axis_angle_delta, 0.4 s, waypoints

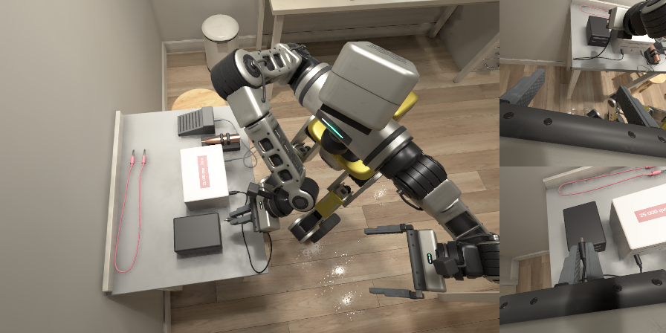R 433 5 175, 63 -39 -67, -53 -85 0, 10. L 271 284 279, 57 -55 -61, -68 -73 2, 110. Base. Camera 538 161 903, -29 -31 -91, -78 63 3

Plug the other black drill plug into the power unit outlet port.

right position: 0.2 -0.2 -8.3; rotation: -0.16 0.12 -0.98 1.6; gripper: 0.0
left position: 0.0 0.0 0.0
base: 0.0 0.0 0.0
